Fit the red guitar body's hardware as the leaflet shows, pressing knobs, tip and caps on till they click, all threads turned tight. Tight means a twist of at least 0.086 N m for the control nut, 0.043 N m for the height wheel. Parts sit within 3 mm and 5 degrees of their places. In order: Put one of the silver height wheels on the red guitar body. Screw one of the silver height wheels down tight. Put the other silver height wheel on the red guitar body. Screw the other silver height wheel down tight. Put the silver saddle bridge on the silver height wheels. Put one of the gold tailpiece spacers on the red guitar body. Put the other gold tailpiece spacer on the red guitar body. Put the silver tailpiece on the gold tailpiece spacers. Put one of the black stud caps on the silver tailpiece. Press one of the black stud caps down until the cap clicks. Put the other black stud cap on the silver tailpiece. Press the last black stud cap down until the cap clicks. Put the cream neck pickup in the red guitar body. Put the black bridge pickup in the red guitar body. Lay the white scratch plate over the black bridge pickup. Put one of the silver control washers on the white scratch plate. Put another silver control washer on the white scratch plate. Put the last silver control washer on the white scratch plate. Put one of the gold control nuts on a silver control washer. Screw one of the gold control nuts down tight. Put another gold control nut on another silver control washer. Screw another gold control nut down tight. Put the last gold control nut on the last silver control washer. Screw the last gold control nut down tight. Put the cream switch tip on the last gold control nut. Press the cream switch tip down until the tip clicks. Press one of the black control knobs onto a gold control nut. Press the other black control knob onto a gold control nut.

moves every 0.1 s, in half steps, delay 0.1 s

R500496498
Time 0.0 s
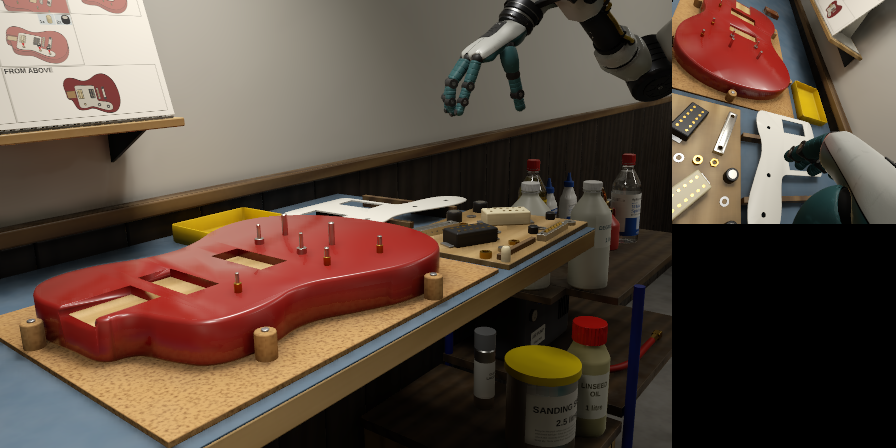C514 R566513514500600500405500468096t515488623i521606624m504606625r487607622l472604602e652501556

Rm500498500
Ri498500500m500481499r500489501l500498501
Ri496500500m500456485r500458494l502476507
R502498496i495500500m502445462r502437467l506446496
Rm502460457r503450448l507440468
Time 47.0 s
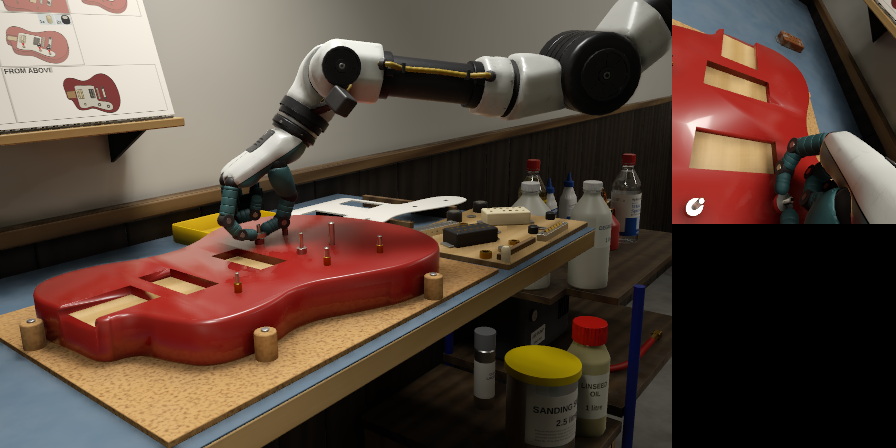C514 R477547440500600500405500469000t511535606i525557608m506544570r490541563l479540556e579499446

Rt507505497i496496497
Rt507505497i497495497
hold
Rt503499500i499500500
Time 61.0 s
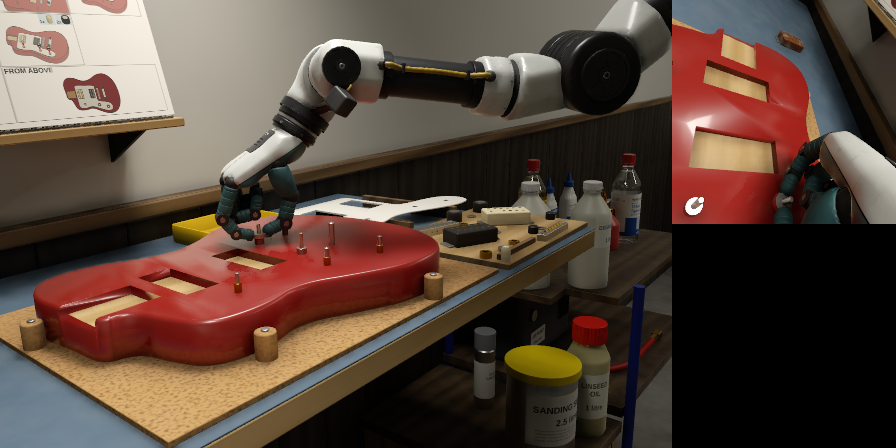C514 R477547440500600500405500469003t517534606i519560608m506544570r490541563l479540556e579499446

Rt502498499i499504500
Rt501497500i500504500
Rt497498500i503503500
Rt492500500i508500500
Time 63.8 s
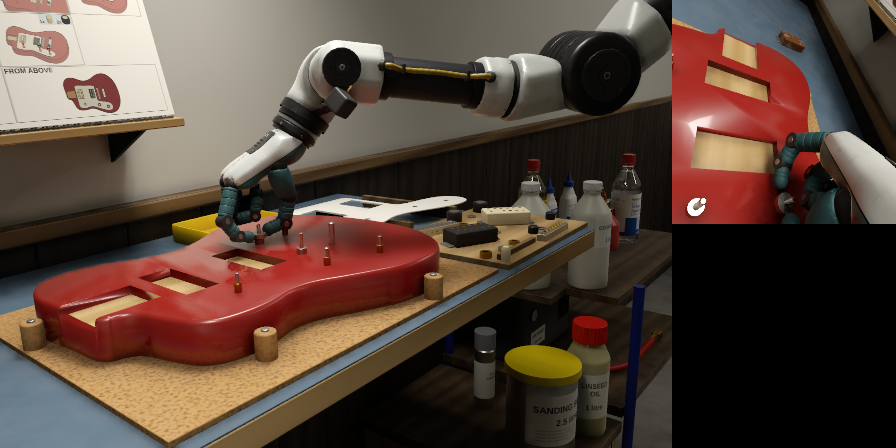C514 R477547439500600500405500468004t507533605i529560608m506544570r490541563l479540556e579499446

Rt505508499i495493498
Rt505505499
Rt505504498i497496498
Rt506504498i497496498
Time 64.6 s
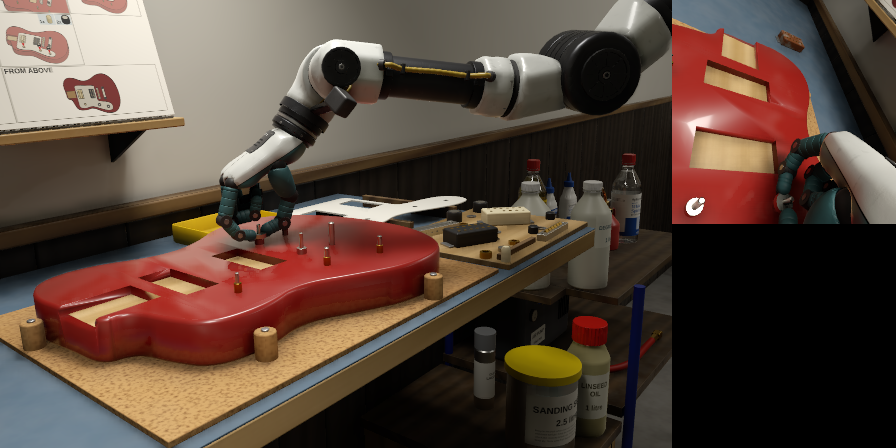C514 R477547440500600500405500468002t513535606i522559608m506544570r490541563l479540556e579499446

Rt506505497
R502498496i499494498
Rt502499500i499501500
Rt502497500i499504500
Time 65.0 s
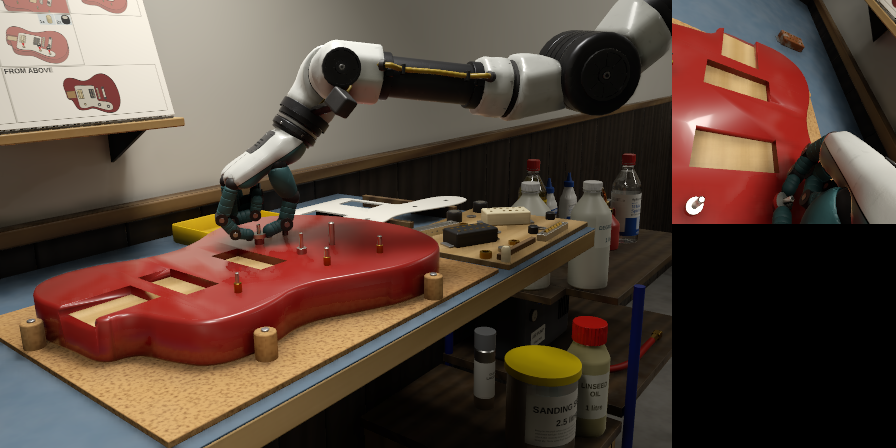C514 R477547440500600500405500469004t518534606i518560608m506544570r490541563l479540556e579499446

Rt501497500i500504500
Rt497498500i504502500
Rt491500500i508499500
Rt488502500i510497500
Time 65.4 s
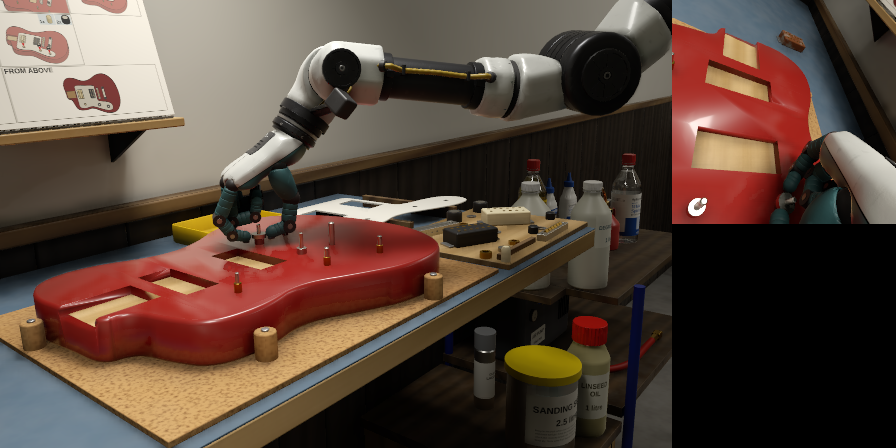C514 R477548439500600500405500468009t517531606i520564609m506544570r490541563l479540556e579499446

Rt491503499i507496499
Rt497505499i503495499
Rt503507499i498493498
Rt505508499i495492498
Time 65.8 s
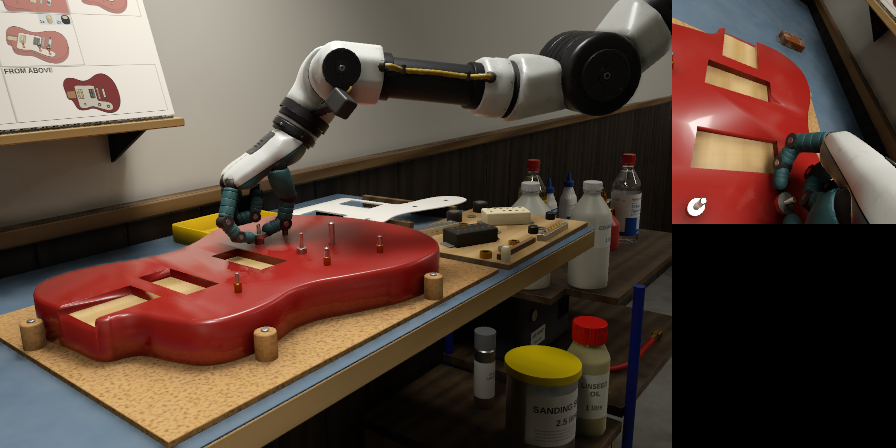C514 R477547439500600500405500468004t507533606i529560608m506544570r490541563l479540556e579499446

Rt506505499
Ri497496498
Rt505504498i497496497
Rt506504498
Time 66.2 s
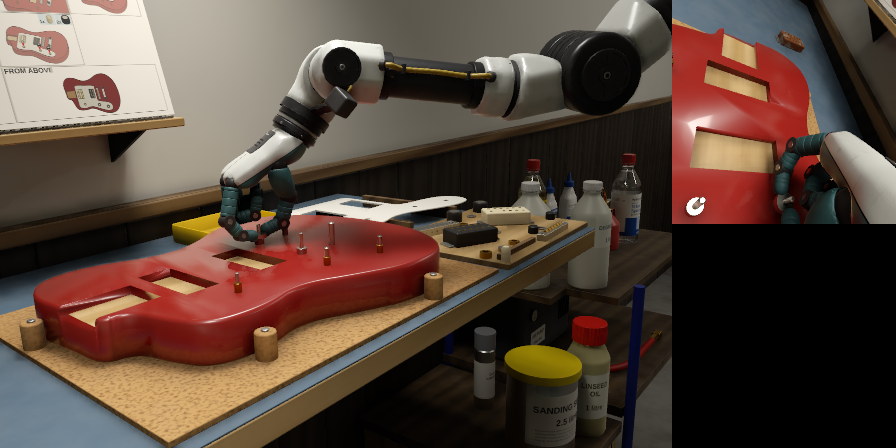C514 R477547440500600500405500469000t510536606i526557608m506544570r490541563l479540556e579499446

Rt507504498i496497498
Rt507504498i495496498
Rt507504497
Rt507505497i497495497
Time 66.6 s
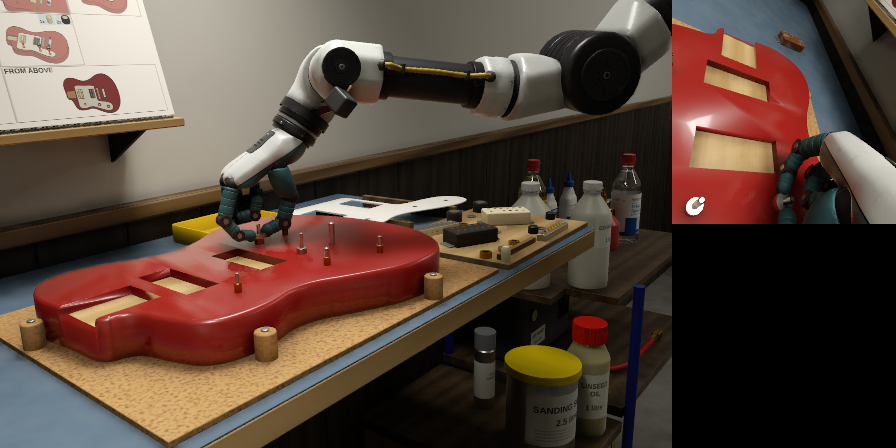C514 R477547440500600500405500468002t514534606i521559609m506544570r490541563l479540556e579499446

hold
Rt503499500i499500499
Rt502498499i499503499
Rt501497500i499504500
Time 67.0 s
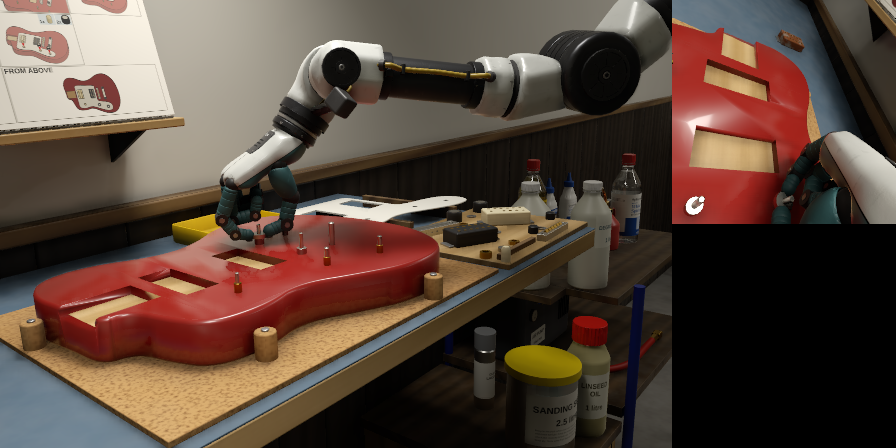C514 R477547440500600500405500468004t519533606i518560609m506544570r490541563l479540556e579499446

Rt498498500i502503500
Rt493500500i507501500
Rt489501500i510498500
Rt489502500i509496500
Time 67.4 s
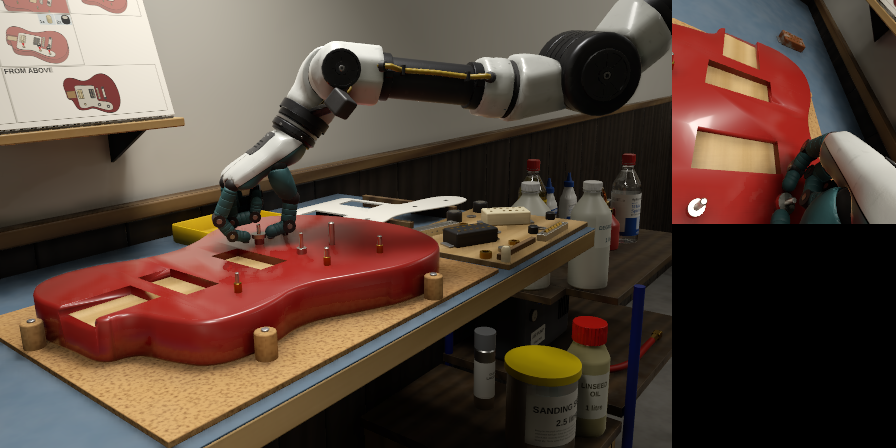C514 R477548439500600500405500468008t515531606i523564608m506544570r490541563l479540556e579500446

Rt494504500i504495500
Rt500506499i499493498
Rt505508498i496492497
Rt506506499i496493498
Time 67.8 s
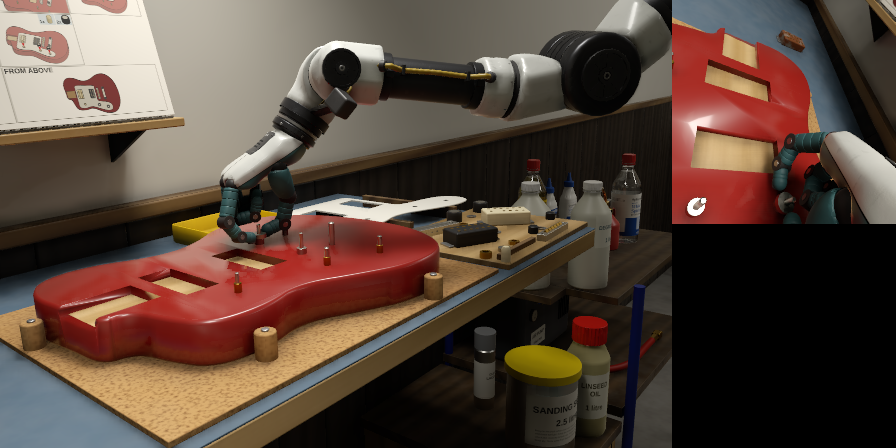C514 R477547439500600500405500468002t507535606i528558608m506544570r490541563l479540556e579499446

hold
Rt505504498i496496498
Rt506504498
Ri495497497
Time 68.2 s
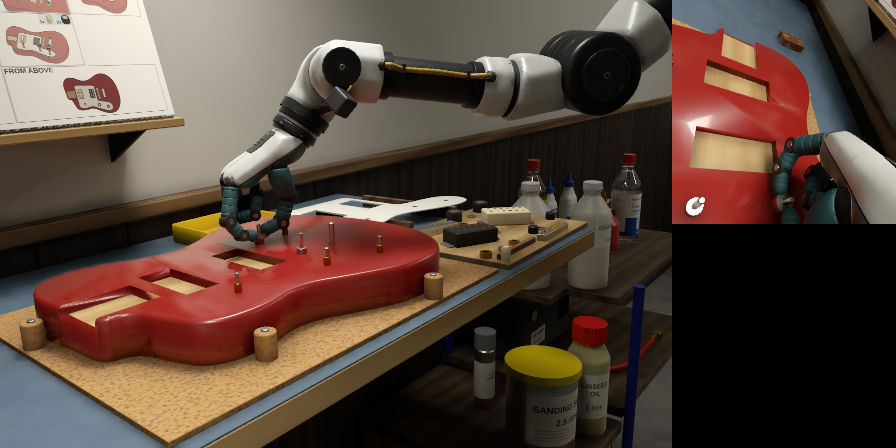C514 R477547440500600500405500469000t510536606i526557608m506544570r490541563l479540556e579499446

Rt507504497
Rt508504497i496496497
Ri497495497
Rt506505497
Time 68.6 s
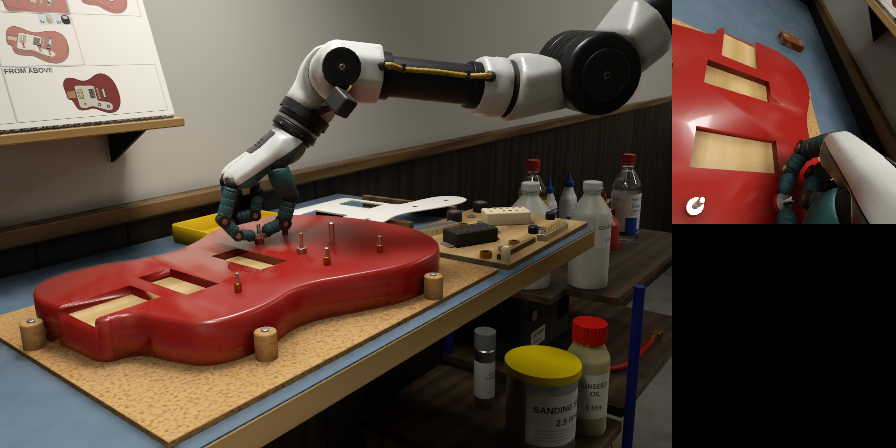C514 R477547440500600500405500468003t515534606i521560608m506544570r490541563l479540556e579499446

Rt503499500i498500500
Rt502498500i499502500
Rt502497500i499504500
Rt500498499i501503499
